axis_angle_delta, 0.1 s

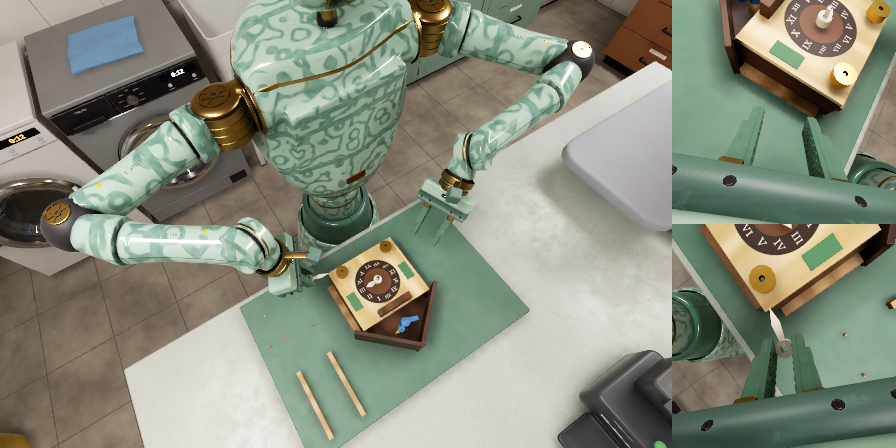R 351 -249 112, 13 33 -94, 92 -38 0, 16. L 400 29 95, 23 -60 -76, -94 -35 0, 40. Base. Camera 616 -284 808, -43 19 -88, 52 85 -7

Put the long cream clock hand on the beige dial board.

right position: 2.6 2.6 1.8; rotation: 0.01 -0.03 -1.00 16.5; gripper: 0.0
left position: 0.0 0.0 0.0
base: 0.0 0.0 0.0
